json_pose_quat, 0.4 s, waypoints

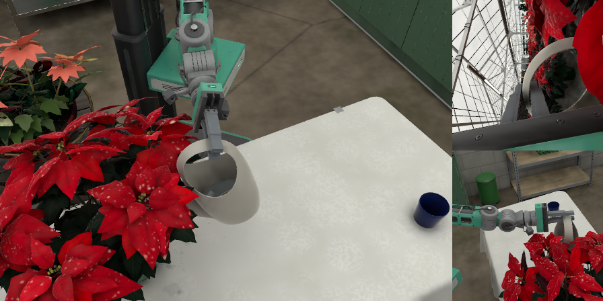R 382 -653 477, 49 -87 -1, -21 -11 -97, 12. Camera 599 -1176 1163, -22 60 -77, 94 34 -1
{"arm": {"position": [0.382, -0.653, 0.477], "rotation": [0.095, -0.258, 0.661, -0.698], "gripper": 0.012}}

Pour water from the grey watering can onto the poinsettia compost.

{"arm": {"position": [0.351, -0.670, 0.497], "rotation": [0.095, -0.254, 0.660, -0.701], "gripper": 0.000}}
